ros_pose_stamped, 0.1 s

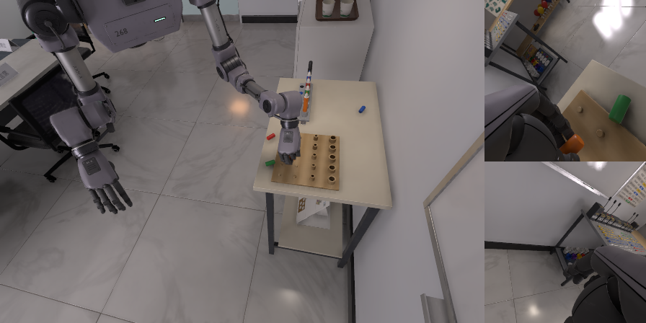R 380 -280 242, 0 0 -100, 100 0 0, 96, tips 15 -12 123, 26 105 124, 5 106 125, -16 106 122, -40 102 103. L 452 295 63, 6 26 -96, -62 77 17, 13, tips 15 -32 124, 22 -61 125, 5 -59 125, -11 -40 60, -27 -38 55. Base. Camera 956 -136 849, -58 26 -77, 52 85 -10
right_pose: {position: {x: 0.3798, y: -0.2802, z: 0.2421}, orientation: {x: 0.708, y: 0.707, z: -0.001, w: 0.001}}
right_gripper: {position: 0.0960}
right_thumb: {thumb_x: 0.0150, thumb_y: -0.0121, thumb_z: 0.1231}
right_index: {index_x: 0.0259, index_y: 0.1054, index_z: 0.1244}
right_middle: {middle_x: 0.0050, middle_y: 0.1063, middle_z: 0.1253}
right_ring: {ring_x: -0.0161, ring_y: 0.1062, ring_z: 0.1217}
right_little: {little_x: -0.0397, little_y: 0.1020, little_z: 0.1032}
left_pose: {position: {x: 0.4516, y: 0.2945, z: 0.0627}, orientation: {x: -0.319, y: 0.938, z: 0.117, w: 0.070}}
left_gripper: {position: 0.0133}
left_thumb: {thumb_x: 0.0150, thumb_y: -0.0318, thumb_z: 0.1242}
left_index: {index_x: 0.0217, index_y: -0.0609, index_z: 0.1247}
left_middle: {middle_x: 0.0050, middle_y: -0.0594, middle_z: 0.1253}
left_ring: {ring_x: -0.0114, ring_y: -0.0403, ring_z: 0.0604}
left_little: {little_x: -0.0272, little_y: -0.0380, little_z: 0.0551}
base: {forward: 0.0000, left: 0.0000, turn_left: 0.000}

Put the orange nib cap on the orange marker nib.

right_pose: {position: {x: 0.3796, y: -0.2804, z: 0.2421}, orientation: {x: 0.708, y: 0.707, z: -0.002, w: 0.001}}
left_pose: {position: {x: 0.4227, y: 0.3221, z: 0.0796}, orientation: {x: -0.209, y: 0.938, z: 0.260, w: 0.089}}
left_gripper: {position: 0.0002}
left_thumb: {thumb_x: 0.0161, thumb_y: -0.0461, thumb_z: 0.1193}
left_index: {index_x: 0.0217, index_y: -0.0549, index_z: 0.1229}
left_middle: {middle_x: 0.0050, middle_y: -0.0515, middle_z: 0.1222}
left_ring: {ring_x: -0.0115, ring_y: -0.0413, ring_z: 0.0574}
left_little: {little_x: -0.0272, little_y: -0.0390, little_z: 0.0531}
base: {forward: -0.0001, left: 0.0000, turn_left: 0.000}
